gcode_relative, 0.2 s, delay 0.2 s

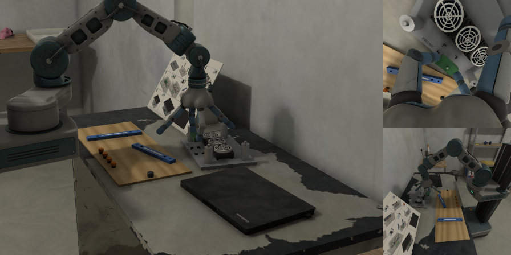R 579 -44 82, -1 -1 -100, -30 -95 1, 51, tips 0 -35 158, 124 0 138, 0 35 159, -124 0 138. Base. Camera -310 -1392 641, 51 80 -32, 84 -54 1

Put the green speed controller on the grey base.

G91 G1 X0.9 Y-0.4 Z-0.9 A0.0 B0.0 C0.0 S36.4
